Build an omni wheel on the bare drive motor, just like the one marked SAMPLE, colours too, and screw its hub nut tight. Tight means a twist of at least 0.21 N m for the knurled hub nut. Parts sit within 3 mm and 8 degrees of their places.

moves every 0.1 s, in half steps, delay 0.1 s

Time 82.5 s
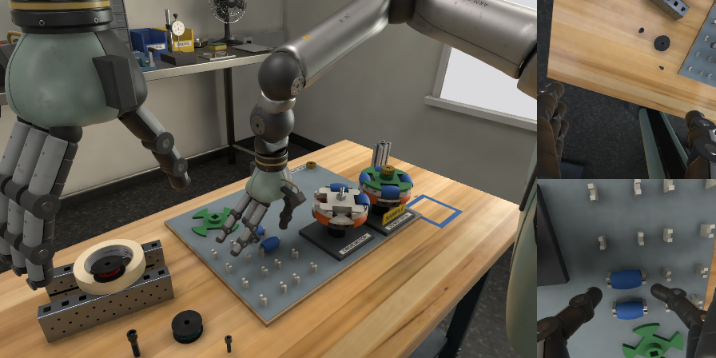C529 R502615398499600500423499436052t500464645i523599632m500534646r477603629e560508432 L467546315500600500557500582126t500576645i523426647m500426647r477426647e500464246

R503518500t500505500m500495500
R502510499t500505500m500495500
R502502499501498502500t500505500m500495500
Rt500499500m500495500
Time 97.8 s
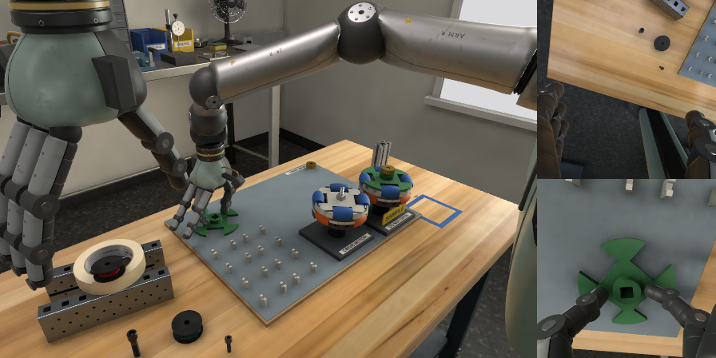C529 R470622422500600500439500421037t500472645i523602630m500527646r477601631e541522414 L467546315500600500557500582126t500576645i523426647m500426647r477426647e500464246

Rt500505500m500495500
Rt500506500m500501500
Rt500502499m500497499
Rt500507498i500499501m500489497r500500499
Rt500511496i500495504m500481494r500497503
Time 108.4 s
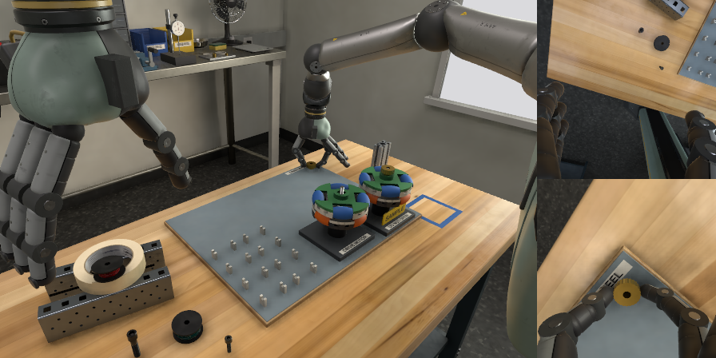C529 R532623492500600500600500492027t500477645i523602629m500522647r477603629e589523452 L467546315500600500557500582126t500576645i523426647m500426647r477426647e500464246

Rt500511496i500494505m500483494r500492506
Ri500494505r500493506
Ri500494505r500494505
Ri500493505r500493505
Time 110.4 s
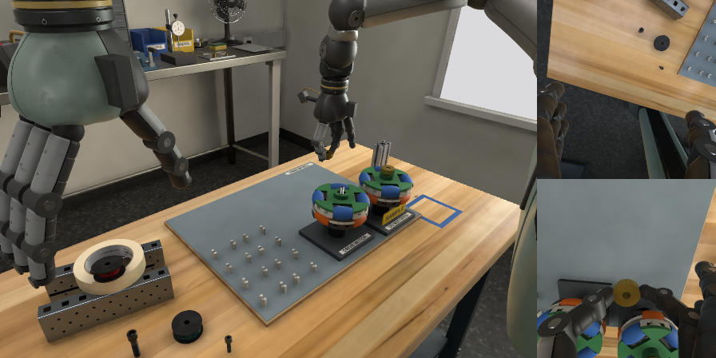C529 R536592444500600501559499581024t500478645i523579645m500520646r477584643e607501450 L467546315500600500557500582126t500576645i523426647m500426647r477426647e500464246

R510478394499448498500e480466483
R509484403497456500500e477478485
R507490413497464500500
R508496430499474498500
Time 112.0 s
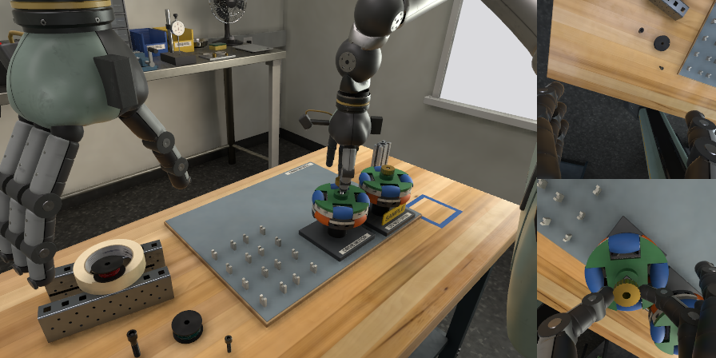C529 R539591410500600500508500600024t500478645i523579645m500520646r477584643e599493445 L467546315500600500557500582126t500576645i523426647m500426647r477426647e500464246

R502506499
R502508499
R502508499
hold
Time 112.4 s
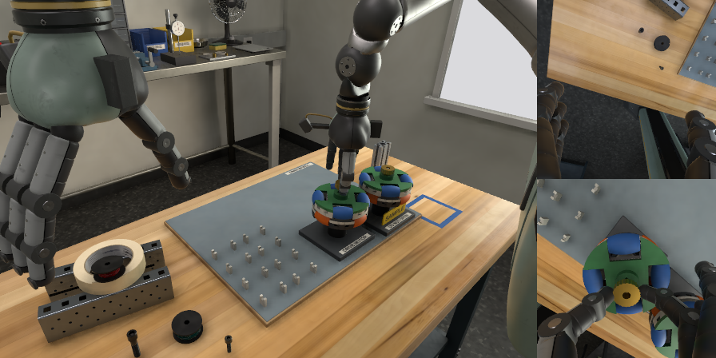C529 R539593410500600500508500600024t500478645i523579645m500520646r477584643e598494446 L467546315500600500557500582126t500576645i523426647m500426647r477426647e500464246

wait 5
R503500500
hold
hold
R503500500500514500500
R503500500500534500500t500511496i500499500m500483494r500499500
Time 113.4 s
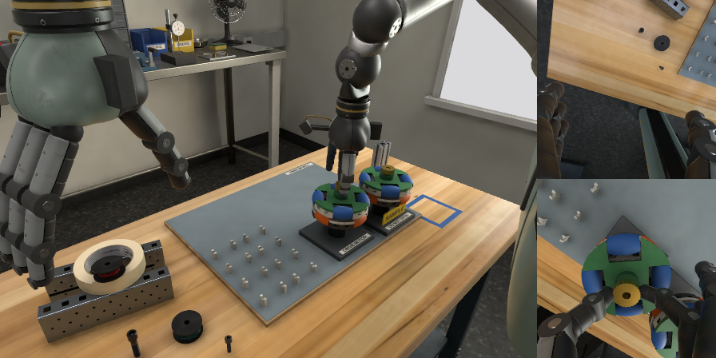C529 R539593410500600500508500600024t500478645i523579645m500520646r477584643e598495446 L467546315500600500557500582126t500576645i523426647m500426647r477426647e500464246

R503500500500564500500e498502501
R503500500500590500500i500499500r500498501
R503500500500600500500t500512496r500497501
R503500500499600498500e497506503
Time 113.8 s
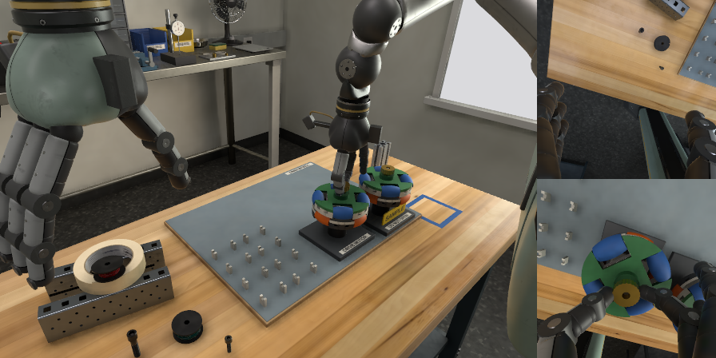C529 R539593410500600500552500586024t500478645i523578645m500520646r477582643e598495446 L467546315500600500557500582126t500576645i523426647m500426647r477426647e500464246

R501500502499604498500
R503500500500602500500r500498501
R503500500500602500500
R503500500500602500500e498504501
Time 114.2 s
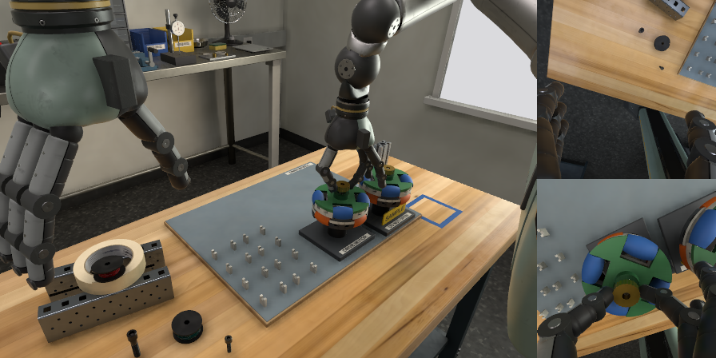C529 R539593410500600500597500526024t500478645i523578645m500520646r477579644e598497447 L467546315500600500557500582126t500576645i523426647m500426647r477426647e500463246

R503500500500602500500
R503500500500600500500e498488494
R503500500499600498500e496486493
R503500500499602498500
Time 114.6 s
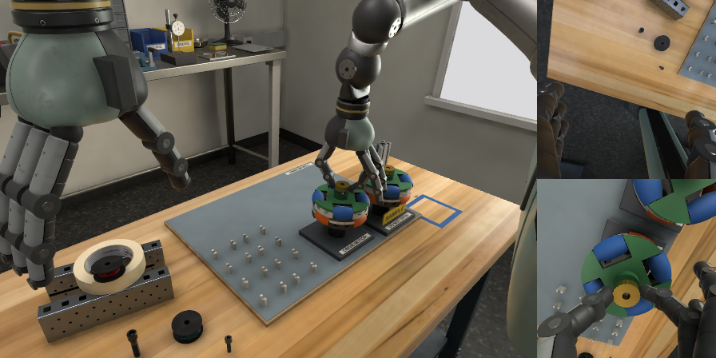C529 R539593410500600500587500451024t500478645i523578645m500520646r477578645e598497447 L467546315500600500557500582126t500576645i523426647m500426647r477426647e500464246

R503500500500602500500e500504503
R504500502500600500500
R503500500500600500500
R503500500500602500500e497506503
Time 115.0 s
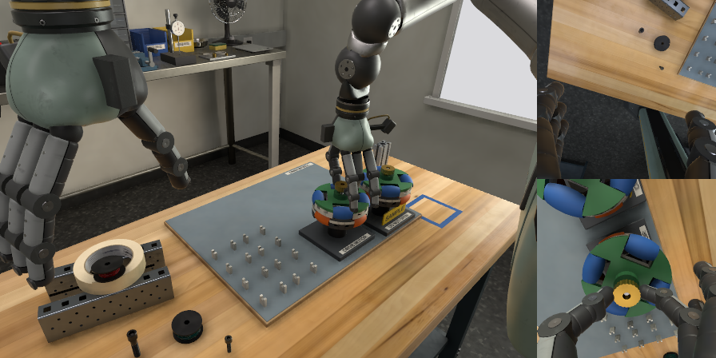C529 R539593410500600500529500404024t500478644i523578645m500520646r477578645e598497447 L467546315500600500557500582126t500576645i523426647m500426647r477426647e500464246

R503500500500602500500e499498498
R503500500500602500500e499486493
R503500500499602498500
R503500500499602498500e498500501
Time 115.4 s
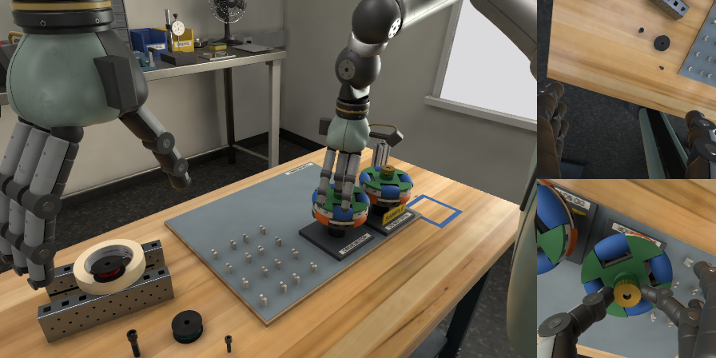C529 R539593410500600500453500412024t500479644i523578645m500521646r477578645e598497447 L467546315500600500557500582126t500576645i523426647m500426647r477426647e500464246

R503500500500604500500
R503500500500600500500
R503500500500602500500e500506503
R503500500500602500500
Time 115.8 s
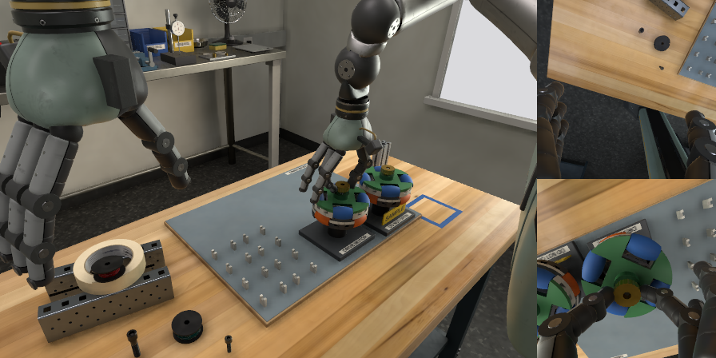C529 R539593410500600500405500469024t500479644i523578645m500521646r477578645e598498447 L467546315500600500557500582126t500576645i523426647m500426647r477426647e500464246

R503500500500600500500
R503500500500596500500e498506504
R503500500500558500500
R503500500500520500500
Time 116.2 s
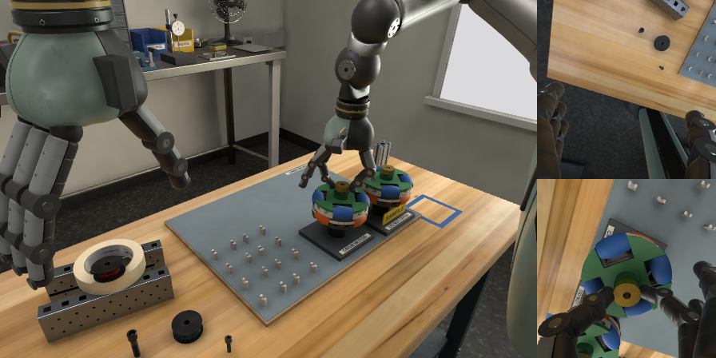C529 R539593410500600500410500543024t500479644i523578645m500521646r477578645e598499448 L467546315500600500557500582126t500576645i523426647m500426647r477426647e500463246

hold
hold
R503500500500494500500t500508498m500487496
R503500500500486500500t500503499m500495499
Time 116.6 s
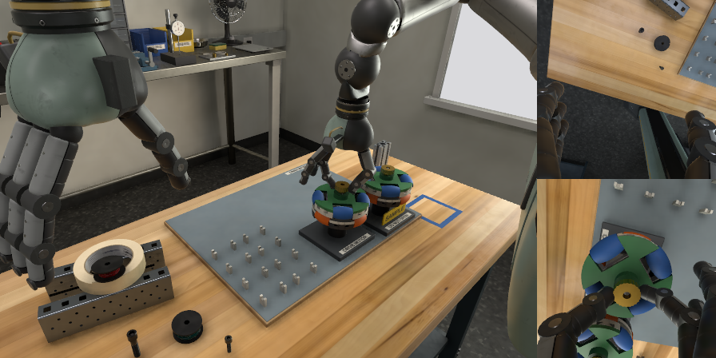C529 R539593410500600500414500551024t500479644i523578645m500521646r477578645e598499448 L467546315500600500557500582126t500576645i523426647m500426647r477426647e500463246

R503500500500466500500t500499500m500501500
R503500500500444500500
R502500499501420502500t500499500e499492496
R500498497501402502500t500499500m500501500
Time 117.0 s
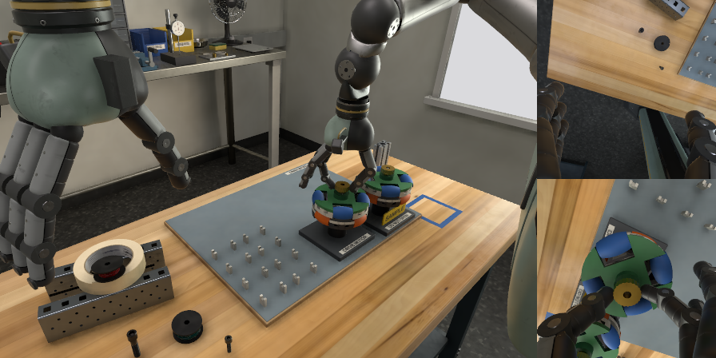C529 R539594410501600500404501528027t500478645i523578645m500523647r477578645e598499448 L467546315500600500557500582126t500576645i523426647m500426647r477426647e500463246

R502498499500392500500t500497500m500502500
R502498499500392500500m500502500e499492496
R502498499500394500500
R502498499500394500500i500503499r500503499
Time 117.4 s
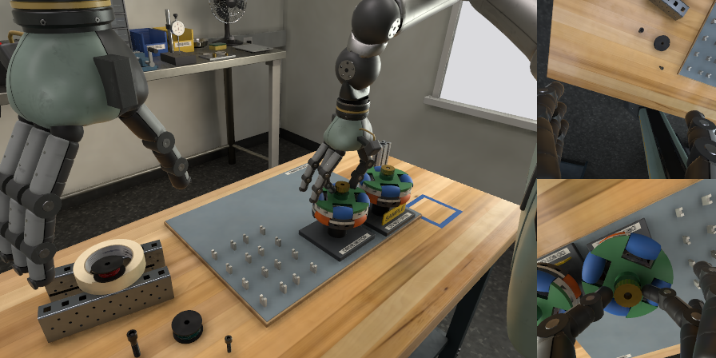C529 R539594410500600500411500454031t500475645i523578645m500524647r477578645e598497447 L467546315500600500557500582126t500576645i523426647m500426647r477426647e500464246

R502500499500396500500t500498500i500513493r500513493e497490497
R502500499501392502500i500516491r500517490
R502498499501394502500i500515490r500517489
R502498499500394500500i500512491r500512491e499492496
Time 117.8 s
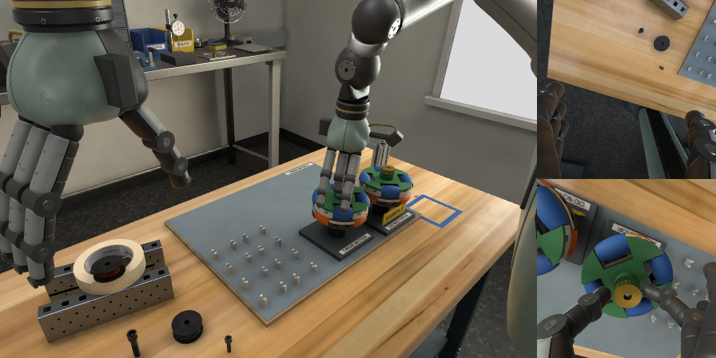C529 R539594410500600500472500404034t500474645i523588640m500525647r477589640e598495446 L467546315500600500557500582126t500576645i523426647m500426647r477426647e500463246

R501498502500394500500i500509493r500507494
R500498500501392502500r500503497e498490494
R502500499501394502500i500503497r500504496
R502498499501394502500m500501500r500504496
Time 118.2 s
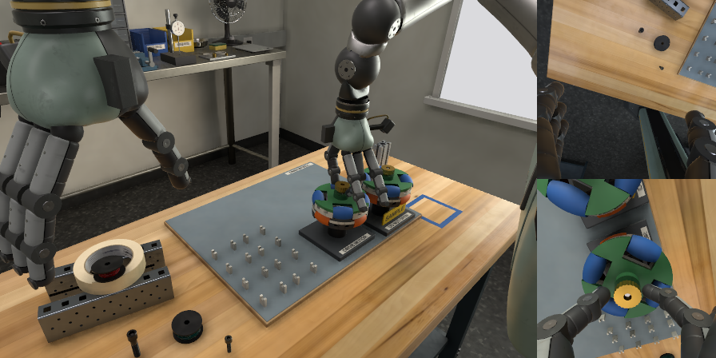C529 R539594410500600500549500413034t500473645i523601630m500525647r477598633e598494446 L467546315500600500557500582126t500576645i523426647m500426647r477426647e500464246

R502498499500392500500i500501499e498488494
R502498499500394500500
R502498499501394502500
R503498497501394502500e498490494
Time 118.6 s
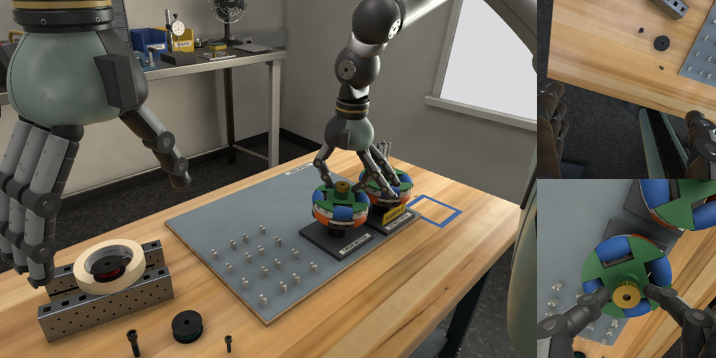C529 R539594410500600500597500476035t500473645i523602629m500526647r477598633e598492445 L467546315500600500557500582126t500576645i523426647m500426647r477426647e500463246

R503500500501394502500r500506494
R503500500500394500500
R502498499500394500500r500504496
R502498499501396502500r500504496e497508503
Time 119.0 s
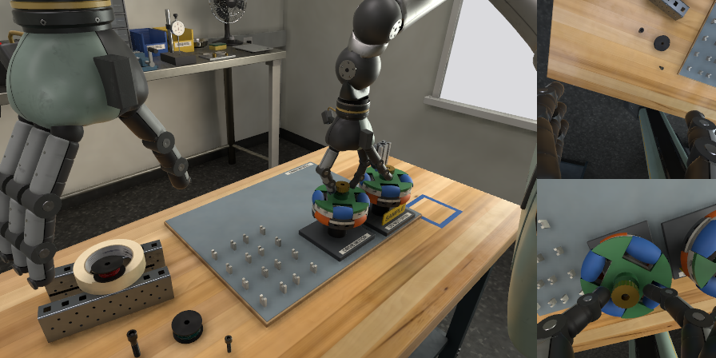C529 R539594410500600500584500554035t500473645i523602629m500526647r477599632e598490444 L467546315500600500557500582126t500576645i523426647m500426647r477426647e500463246

R502498499501394502500
R502500499500396500500r500504496
R503498500500394500500
R503498500501396502500e498490491
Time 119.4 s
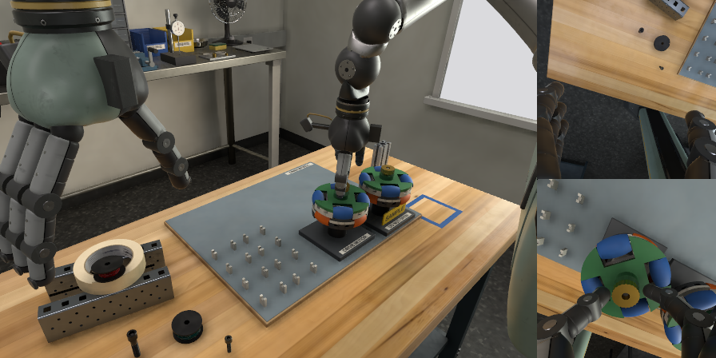C529 R539594410500600500520500598035t500473645i523602629m500526647r477598633e598491444 L467546315500600500557500582126t500576645i523426647m500426647r477426647e500463246

R502498499501394502500
R503498497500400500500r500504496
R502498499500438500500
hold
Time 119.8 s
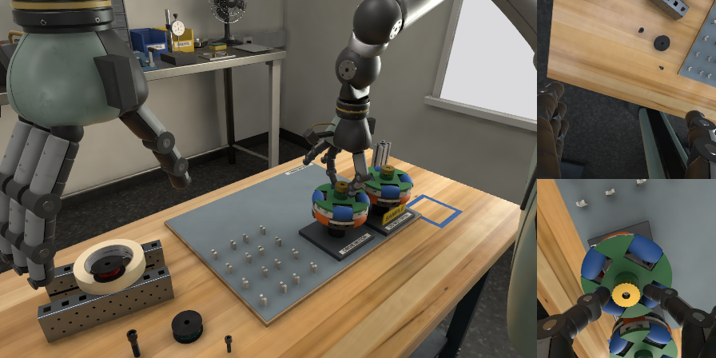C529 R539594410500600500445500584035t500473645i523602629m500526647r477598633e598489443 L467546315500600500557500582126t500576645i523426647m500426647r477426647e500464246

hold
R502500499500500500500r500504496
hold
Rt500501500m500498500r500505496
R503498500500502500500t500504500m500495500
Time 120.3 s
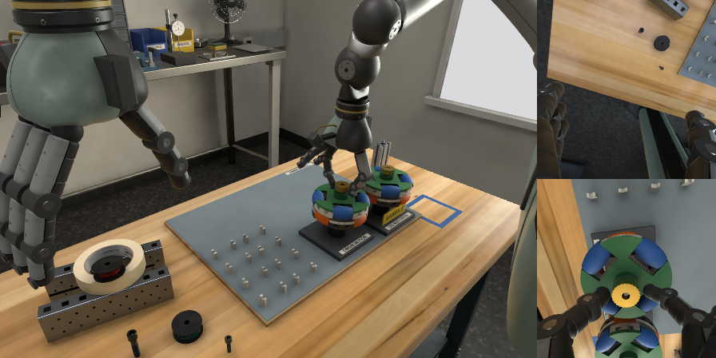C529 R539594410500600500438500578035t500473645i523602629m500526647r477598633e598489443 L467546315500600500557500582126t500576645i523426647m500426647r477426647e500464246

R503498500500504500500m500495500
R502498499500506500500t500504500m500495500
R502498499500510500500t500504500m500495500
R502498499500518500500t500500501m500499500
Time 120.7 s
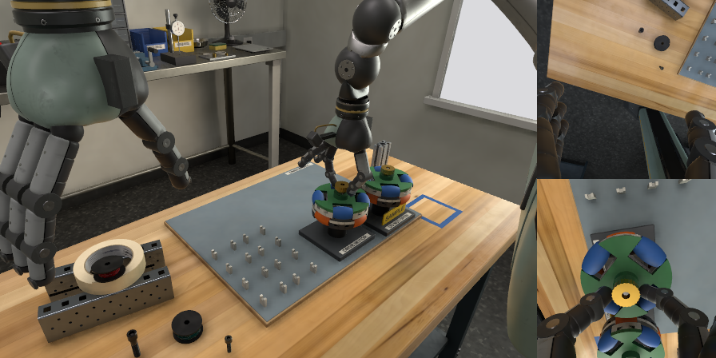C529 R539594410500600500441500581027t500476645i523602629m500521647r477601630e598489443 L467546315500600500557500582126t500576645i523426647m500426647r477426647e500464246

R502500499500526500500t500504499i500499502m500493498r500500499
R502500499500544500500t500509497i500496504m500486495r500497502e497500500
R503500500500564500500t500512496i500494505m500482493r500494505
R504498499500582500500i500492507r500494505
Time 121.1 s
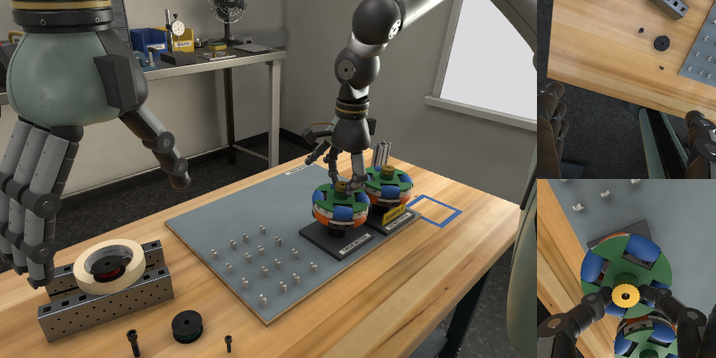C529 R539594410500600500465500594025t500477645i523600631m500519646r477597634e598489443 L467546315500600500557500582126t500576645i523426647m500426647r477426647e500464246

R503498497500594500500t500513496i500492506m500482494r500495503
R502498499500602500500i500495504r500496502e497506503
R503498500500604500500t500512496i500496503m500482493r500497502
R503498500500602500500i500496502r500493504
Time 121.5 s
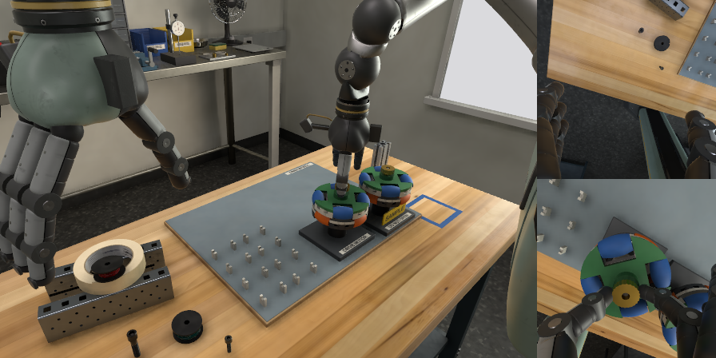C529 R539594410500600500535500594024t500478645i523591639m500519647r477590639e598491444 L467546315500600500557500582126t500576645i523426647m500426647r477426647e500464246

R502498499500604500500i500498501e497508503
R502498499500606500500i500498501
R503498500500602500500i500496502r500496502
R501498502500604500500r500496502e498508504
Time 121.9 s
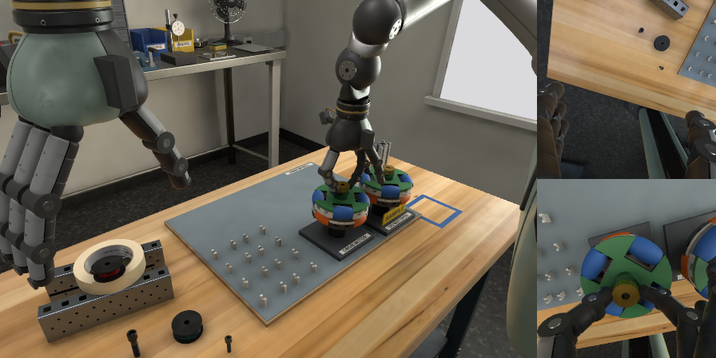C529 R539594410500600500591500542024t500478645i523588640m500519646r477584643e598493445 L467546315500600500557500582126t500576645i523426647m500426647r477426647e500464246

R501498502500604500500i500496502r500496502
R503498500500604500500i500496502e498506504
R501498502500602500500i500496502r500498501
R501498502500604500500e500506503
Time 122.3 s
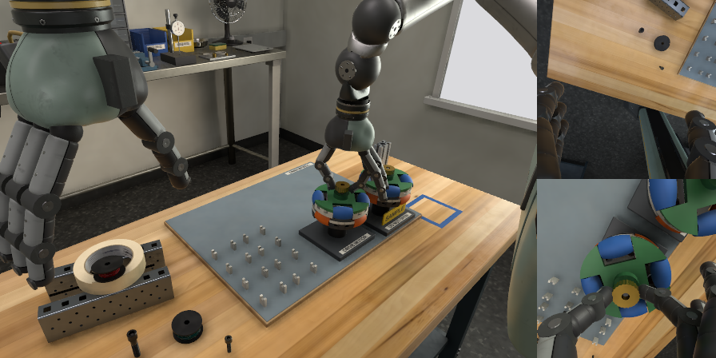C529 R539594410500600500594500465024t500478645i523582643m500519646r477580645e598495446 L467546315500600500557500582126t500576645i523426647m500426647r477426647e500463246

R501498502500602500500i500497501r500498500
R503498500500604500500
R503498500500604500500i500498501e501504504
R503498503500604500500
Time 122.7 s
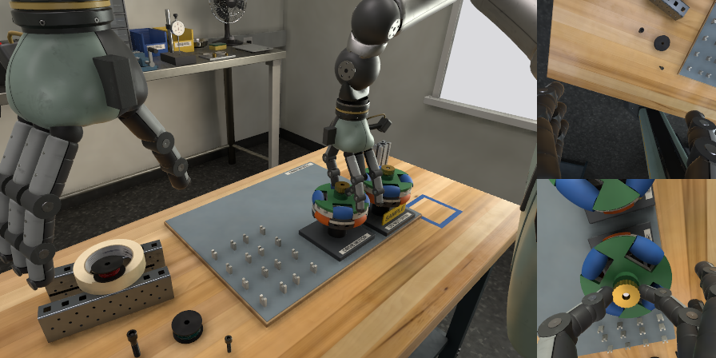C529 R539594410500600500542500409024t500478645i523579645m500519646r477577645e598497447 L467546315500600500557500582126t500576645i523426647m500426647r477426647e500464246

R504498502500604500500
R503498500500606500500e501506504
R503498500500602500500
R503498500500604500500e499488496
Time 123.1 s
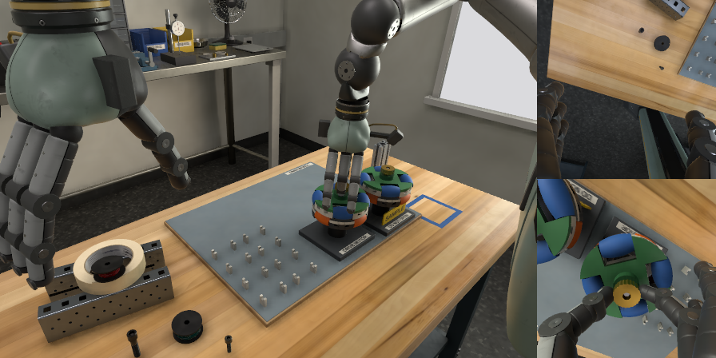C529 R539594410500600500465500406024t500479645i523578645m500520647r477577645e598498448 L467546315500600500557500582126t500576645i523426647m500426647r477426647e500464246

R503498500500602500500e500484494
R503498500500604500500
R503498500500604500500e500504503
R503498500498604501500
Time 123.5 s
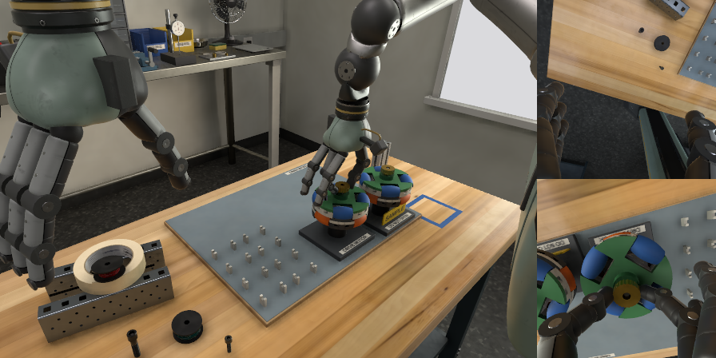C529 R539594410500600500409500458024t500479645i523578645m500520647r477577645e598497447 L467546315500600500557500582126t500576645i523426647m500426647r477426647e500464246

R503498500500602500500e500506503
R503498500499602498500
R503498500500596500500e500504503
R503498500500560500500
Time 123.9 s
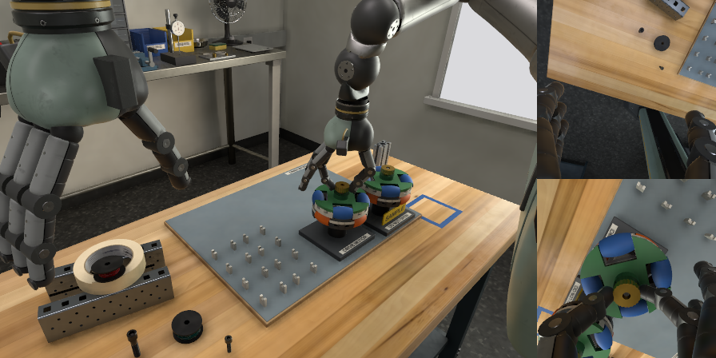C529 R539594410500600500406500533024t500479645i523578645m500520647r477577645e598499448 L467546315500600500557500582126t500576645i523426647m500426647r477426647e500464246

R503498500500522500500
hold
hold
R503498500500496500500t500508497m500485495
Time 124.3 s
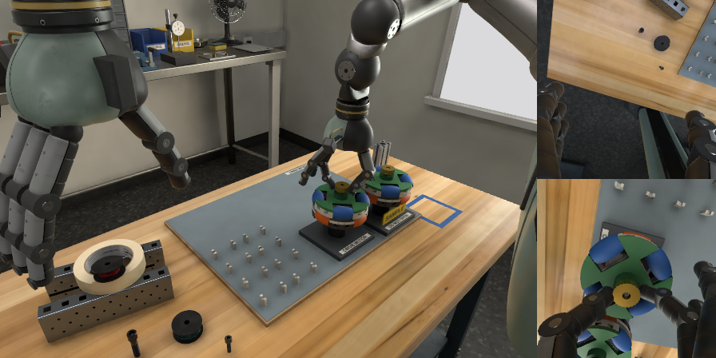C529 R539594410500600500413500550024t500479645i523578645m500520647r477577645e598499448 L467546315500600500557500582126t500576645i523426647m500426647r477426647e500464246

R503498500500488500500t500503499m500495499
R503498500500466500500t500499500m500501500
R503498500500444500500
R502498499500420500500t500499500e496492495
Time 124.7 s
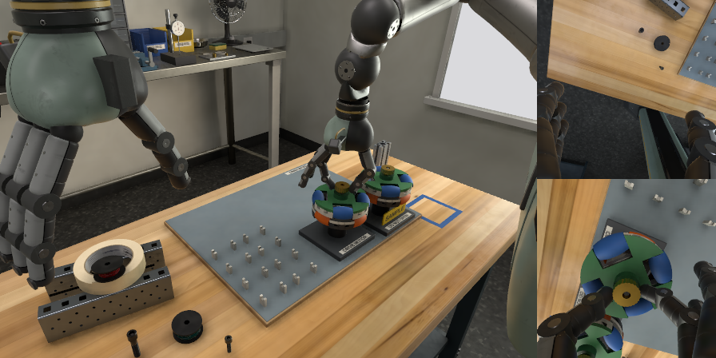C529 R539594410500600500406500533027t500477645i523578645m500522647r477577645e598499448 L467546315500600500557500582126t500576645i523426647m500426647r477426647e500464246

R502500499500402500500t500499500m500500499
R502500499501396502500t500497500i500503499m500503500r500503499
R503498497501394502500t500496500m500504500e499490496
R503498497500394500500t500497500i500502499
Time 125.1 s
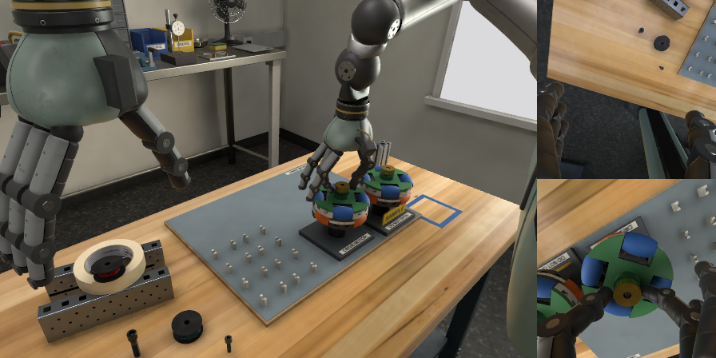C529 R539594410500600500407500462031t500475645i523580645m500524647r477579644e598498447 L467546315500600500557500582126t500576645i523426647m500426647r477426647e500464246

R502498499500394500500i500504497m500501500r500505497
R502500499500396500500i500511493r500513493e498492494
R502498499500394500500i500514492r500514492
R502498499501392502500i500515490r500512492
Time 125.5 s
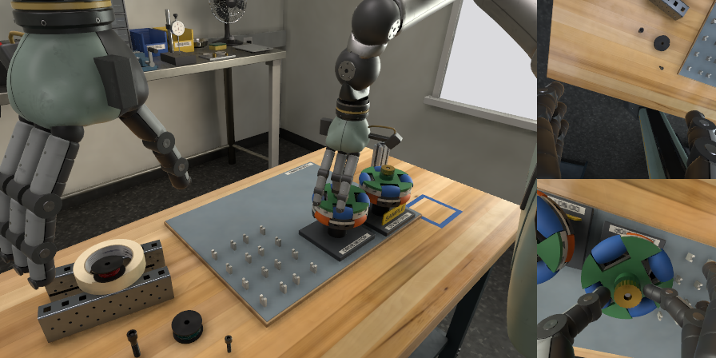C529 R539594410501600500463500407035t500473645i523588640m500526647r477588640e598496447 L467546315500600500557500582126t500576645i523426647m500426647r477426647e500464246

R500498500501396502500i500511492r500510492e496490495
R502498499500396500500i500505496r500508494
R502498499500392500500i500504496r500506496
R502500499501396502500i500503497e498490494
